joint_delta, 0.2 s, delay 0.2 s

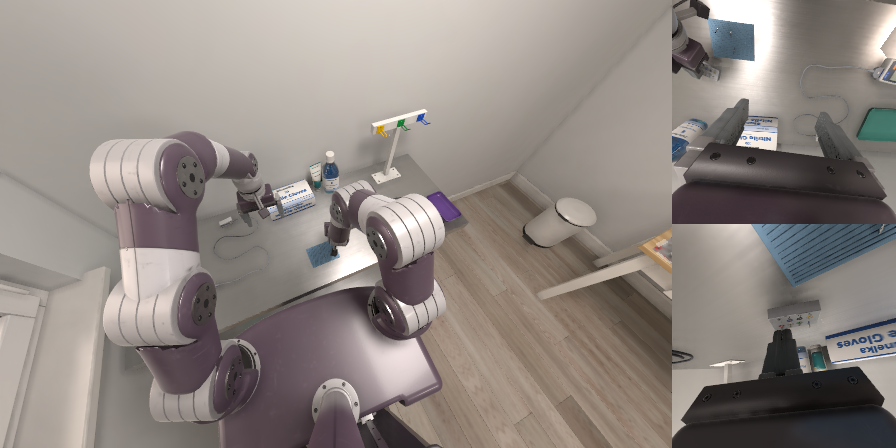R joints -8 29 84 59 28 -35 -6, 488 -193 38, 65 -19 -74, 28 96 0, 0. L joints -18 32 8 97 0 43 18, 463 57 253, 0 0 -100, 0 100 0, 94. Torso joints 816. Camera 8 -23 857, 50 -18 -85, -33 -94 0

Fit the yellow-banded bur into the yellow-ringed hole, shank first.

R484470494527525505489499
